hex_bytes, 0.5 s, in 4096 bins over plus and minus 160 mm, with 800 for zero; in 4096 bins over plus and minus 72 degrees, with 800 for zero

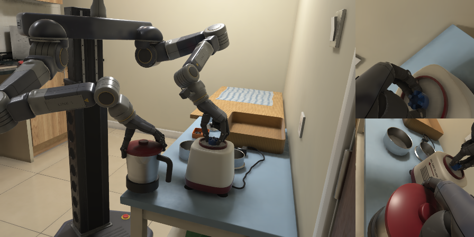R -101 373 847, 0 100 0, 82 0 58, 96, tips 15 -10 122, 22 120 114, 4 117 118, -12 116 117, -28 113 96. L 140 349 923, 0 100 1, -94 0 33, 21, tips 15 -29 124, 25 -66 125, 6 -65 124, -10 -40 58, -21 -40 53. Base. Camera 516, 1 29 96, 100 -5 0

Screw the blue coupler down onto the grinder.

7FE80880180080080000080F8008008008008008008008008008008008008008007FA7FD80080080BCD1ED87F184A8278017E18037F87E68127F47E67F6800800800800800800
